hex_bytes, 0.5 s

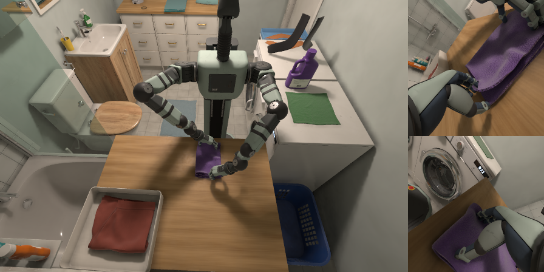R 21 976 630, -1 100 0, 100 1 -4, 81, tips 13 -6 103, 18 91 104, 3 90 105, -10 90 102. L 75 970 434, 2 100 0, 100 -2 -8, 35, tips 13 -15 104, 18 -65 105, 3 -62 105, -11 -59 103. Base. Camera 1821, 0 81 58, 100 0 0

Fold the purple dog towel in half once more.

8008008008008008000008008008008008008008008008008008008007EC8197FA8008008009227FE7BE80280582D802807803805800800800800800800
